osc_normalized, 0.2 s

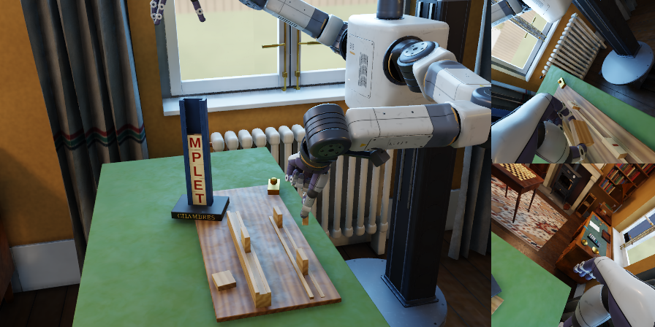R 625 -44 469, 0 0 -100, 100 0 0, 96, tips 15 -12 123, 21 106 124, 4 106 125, -13 107 122, -28 104 102. L 444 453 148, 24 -8 -97, 34 94 0, 23, tips 15 -20 124, 16 -73 125, 6 -44 65, -10 -41 58, -21 -40 53. Camera 730 1266 607, -18 -90 -39, -98 21 -3

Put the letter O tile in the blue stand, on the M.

[0.000, 0.000, 0.000, 0.000, 0.000, 0.000, -1.00, 0.000, 0.000, 0.000, 0.000, 0.000, 0.000, 0.000, 0.000, 0.000, 0.000, 0.000, 0.000, 0.000, 0.000, 0.000, 0.070, -0.109, 0.197, -0.014, -0.005, 0.219, 0.82, 0.000, 0.000, 0.000, 0.000, 0.000, 0.000, 0.000, -0.007, -0.009, -0.006, -0.005, -0.009, -0.001, -0.003, -0.007]
